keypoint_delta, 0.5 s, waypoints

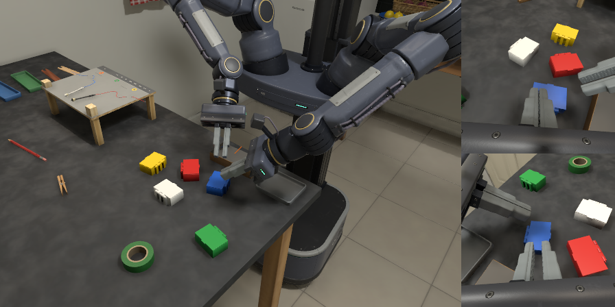R -12 533 723, -6 63 -78, -100 2 9, 10. L 4 536 647, -78 61 15, 18 -1 98, 0. Camera 603, 1 59 80, 100 -2 0

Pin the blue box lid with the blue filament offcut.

R563513602432497505430496529 L501506509526494594477494447
